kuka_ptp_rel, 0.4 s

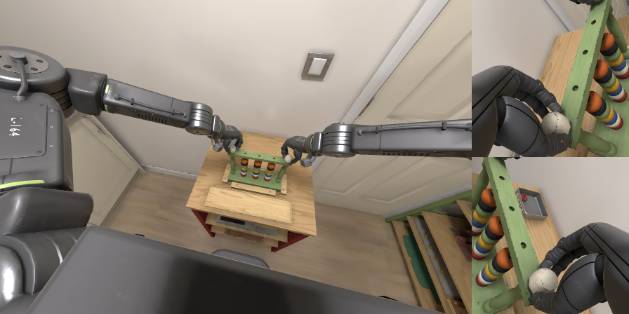R joints 112 41 -133 118 55 -30 58, 485 -102 1010, 0 0 -100, 77 64 0, 21, tips 11 21 104, 19 56 105, 5 55 105, -9 36 47, -18 35 42. L joints 107 45 -127 117 61 -32 47, 485 104 1010, 0 0 -100, -73 68 0, 21, tips 13 -22 104, 20 -55 105, 4 -56 105, -9 -36 47, -18 -35 43. Torso joints 807. Base. Head 12 54. Camera 125 15 1468, 57 12 -81, 21 -98 0

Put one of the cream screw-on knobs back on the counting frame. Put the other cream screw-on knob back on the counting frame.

R: PTP_REL {A1 -5.98, A2 -4.74, A3 8.05, A4 2.80, A5 -5.47, A6 -28.00, A7 33.32}
R: GRIP(6.6)
R: SET_thumb({thumb_x 1.0, thumb_y 1.1, thumb_z 0.0})
L: PTP_REL {A1 -11.64, A2 2.08, A3 14.73, A4 -12.33, A5 45.58, A6 -9.65, A7 -73.96}
L: GRIP(6.4)
